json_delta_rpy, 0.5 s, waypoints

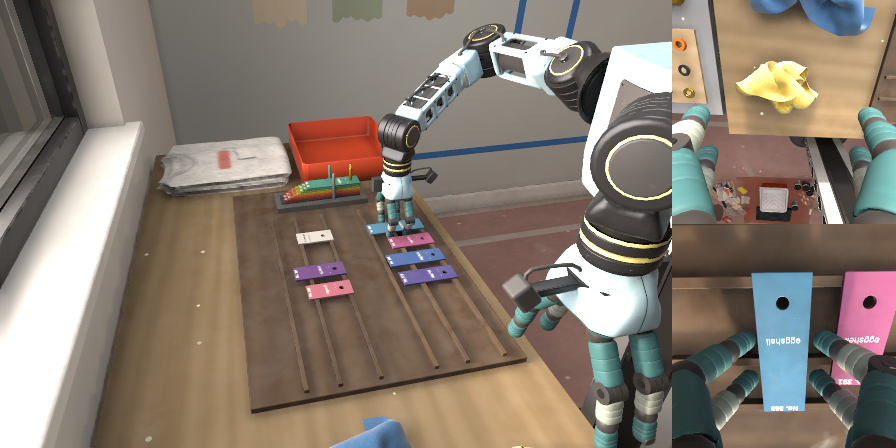R 352 -378 829, 0 0 -100, 4 100 0, 45, tips 19 -30 131, 19 31 131, -19 30 131, -19 -30 131. L 418 259 1071, 0 0 -100, 0 -100 0, 112, tips 19 66 131, 19 -66 131, -19 -66 131, -19 66 131. Base. Camera 704 509 1434, -20 -82 -54, -97 25 -1

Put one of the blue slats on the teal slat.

{"right": {"position": {"x": 0.2, "y": 0.3, "z": -1.4}, "rotation": {"roll": -0.2, "pitch": 0.0, "yaw": 0.6}, "grip": 0.32, "thumb": {"thumb_x": 0.0, "thumb_y": 5.0, "thumb_z": -1.0}, "index": {"index_x": 0.0, "index_y": -5.0, "index_z": 0.0}, "middle": {"middle_x": 0.0, "middle_y": -5.0, "middle_z": 0.0}, "ring": {"ring_x": 0.0, "ring_y": 4.0, "ring_z": 0.0}}, "left": {"position": {"x": -0.1, "y": 0.0, "z": 0.1}}, "base": {"forward": 0.1, "left": 0.1, "turn_left": 0.0}}
